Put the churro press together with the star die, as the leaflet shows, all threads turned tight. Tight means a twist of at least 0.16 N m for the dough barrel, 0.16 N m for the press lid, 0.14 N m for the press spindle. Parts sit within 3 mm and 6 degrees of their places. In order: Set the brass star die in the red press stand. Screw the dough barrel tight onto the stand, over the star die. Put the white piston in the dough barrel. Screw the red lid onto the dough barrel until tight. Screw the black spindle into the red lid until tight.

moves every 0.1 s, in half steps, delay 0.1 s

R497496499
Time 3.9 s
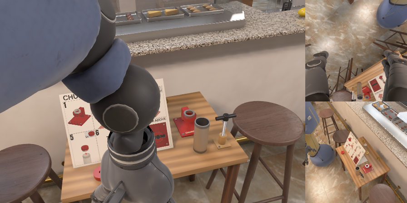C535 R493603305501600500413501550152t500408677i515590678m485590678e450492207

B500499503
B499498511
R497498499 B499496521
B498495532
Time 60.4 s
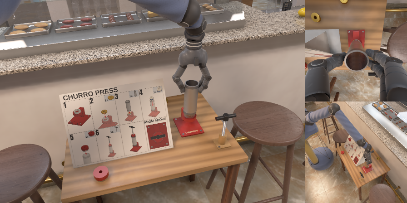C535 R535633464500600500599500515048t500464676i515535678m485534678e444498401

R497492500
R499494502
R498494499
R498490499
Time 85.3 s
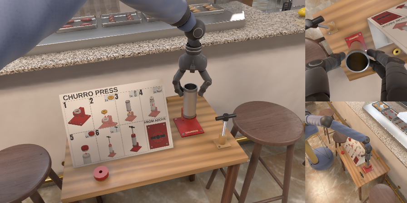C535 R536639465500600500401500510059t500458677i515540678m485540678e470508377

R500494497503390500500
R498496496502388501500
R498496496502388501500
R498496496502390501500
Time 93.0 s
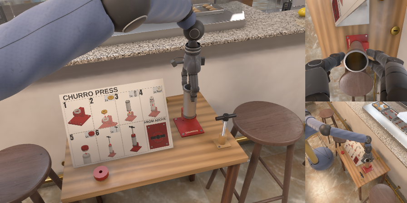C535 R535639465500600500486500599057t500457676i515538678m485537678e482524369

R501496496500436500500
R500494497502436501500
R498496496502440501500
R498496496501462498500t500499500
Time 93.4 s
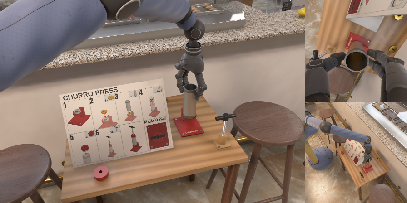C535 R535639465500600500442500581058t500459677i515539678m485540678e479519371

hold
hold
hold
R498496496502500501500t500505500i500494500m500495500
hold
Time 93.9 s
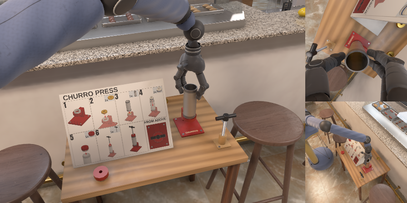C535 R535639465501600500433500574058t500458677i515539678m485540678e478517371

R497496498500500500500t500505500i500494500m500495500
Rt500501500i500500499m500500499
Rt500505499i500496499m500497499
Rt500510498i500493498m500494499
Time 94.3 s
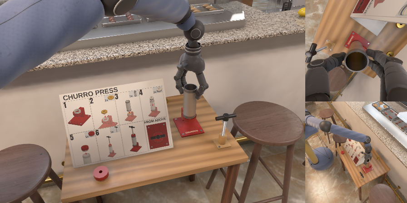C535 R535639465500600500433500574052t500461677i515536679m485536678e478517372

Rt500513497i500490498m500491499
Ri500490498
R498496496500508500500t500512497i500489498m500491498
R498496496500520500500
R498496496500528500500
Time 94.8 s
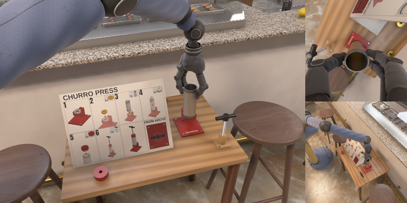C535 R535639465500600500436500577049t500463676i515536678m485535678e478517371

R497494498500530500500e503522512
R497494498500532500500
R497496498500532500500
R497496498500526500500
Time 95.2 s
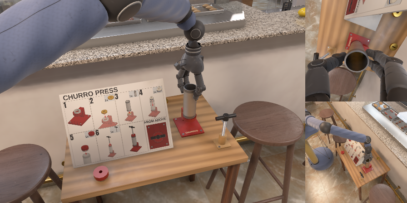C535 R535639465500600500455500589049t500463676i515535678m485535678e479520371

hold
hold
R498492496t500509498i500493499m500494499
R498490496t500503500i500498500m500498500
R497486498t500499500i500501500m500501500
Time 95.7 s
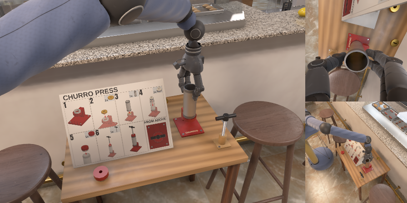C535 R535639465500600500462500592049t500463676i515535678m485535678e480521370

R497476498t500498500i500502500m500502500
R498450496t500497500i500503500m500503500
R497426498t500497500i500504500m500505500
R491412506t500494500i500507500m500507500
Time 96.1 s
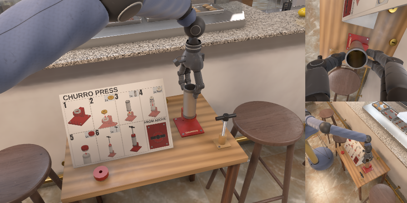C535 R535634465500600500462500593054t500460677i515537678m485537678e479518370

R479418517
R464450538
R446490557m500502500e467506563
R434522573e465518572
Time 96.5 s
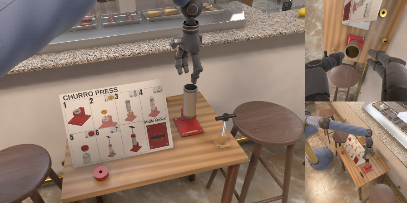C535 R529619471500600500462500593066t500455677i515544678m485543678e472511376

R425536581
R419542579
R413542575503500500500
R403544564
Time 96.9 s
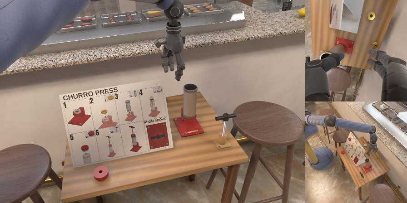C535 R513628489500600499462501593067t500455677i515544678m485544678e465515390

R396546551
R388548535
R384548520
R381546505
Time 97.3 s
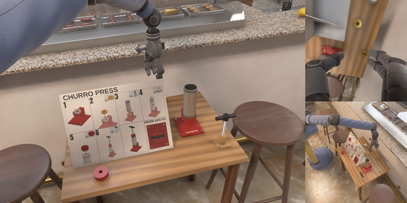C535 R494637499501600499462501593067t500455677i515544678m485544678e462517395

R378546492502500501500
R379544481
R379542473e504514505
R380542469e501516508
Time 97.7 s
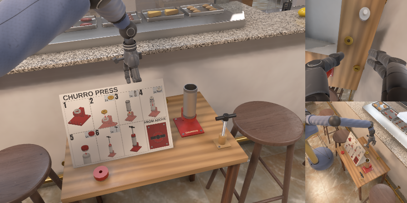C535 R465650499501600500462501593067t500455677i515544678m485544678e464519395

R382542470e497516513
R395546473
R410546476
R442548484
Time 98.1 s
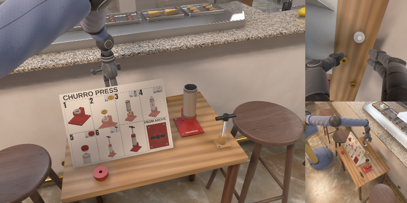C535 R444659494501600500462500593067t500455677i515544678m485544678e463521397

R474546491
R494528495
R498508496
hold
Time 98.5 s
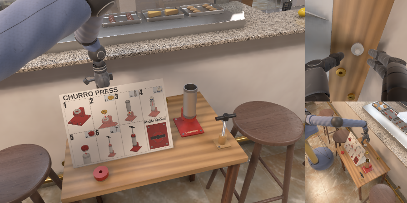C535 R436669492501600500462500593067t500455677i515544678m485544678e462525400

hold
hold
hold
hold
R501496498
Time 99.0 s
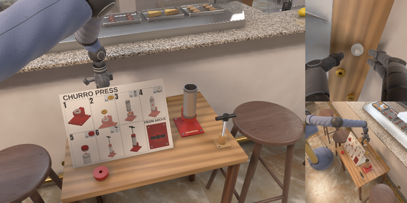C535 R436669492500600500462500593067t500455677i515544678m485544678e462525400

hold
hold
hold
R494510498t500508500i500492500m500493500
R491522498t500512500i500488500m500488500
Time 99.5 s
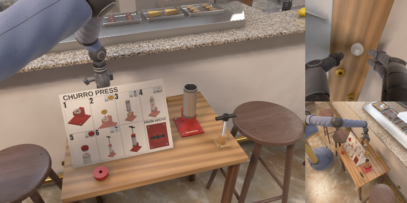C535 R436669492500600500462500593067t500455677i515544678m485544678e462525400

R494530498t500512500i500487500m500488500
R497530498t500513500i500487500m500488500
R500526497t500511500i500489500m500488500
R500518497t500504499i500497499m500497500
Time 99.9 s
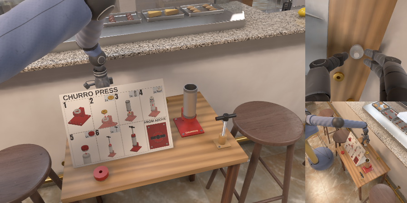C535 R435675492500600500462500593040t500468677i515530679m485531678e461528403

Rt500503500i500496500m500498500
R498500496t500503499i500497499m500499499
Rt500507498i500494499m500495499
Rt500511497i500492498m500492498
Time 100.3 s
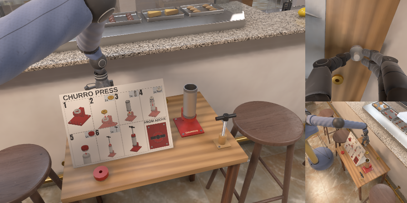C535 R435678492500600500462500593027t500475677i515524678m485526678e461529403

Rt500510497i500492498m500492498
Rt500499502i500499501m500499501
Rt500499503i500499502m500499502
Rt500494503i500503502m500499502
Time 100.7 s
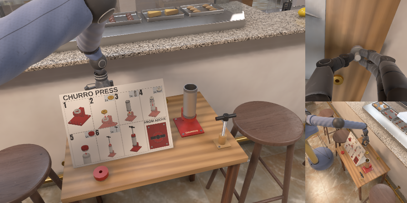C535 R435678492500600500462500593011t500484674i515517677m485518676e461529403

Rt500496501m500497501
Ri500503500m500495500
Rm500495500
Rm500495500
